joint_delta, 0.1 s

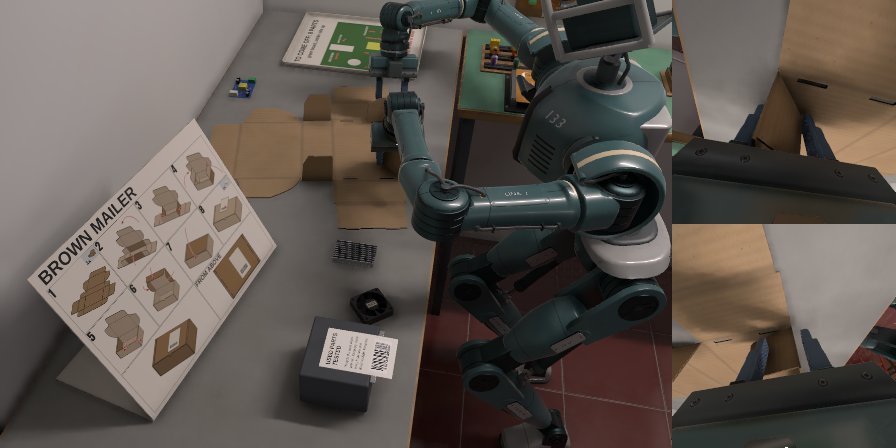R joints 91 71 -82 112 -73 86 -51, 405 -268 42, 1 31 -95, -100 -6 -3, 46. L joints 93 15 -90 100 -85 67 -3, 404 -86 18, 1 -39 -92, 100 5 -1, 51. Torso joints 262. Base. Camera 507 1119 946, 1 -73 -69, -100 -3 1

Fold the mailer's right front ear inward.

R487476507513514467532480 L485495492482502497485501 T499 B500500500
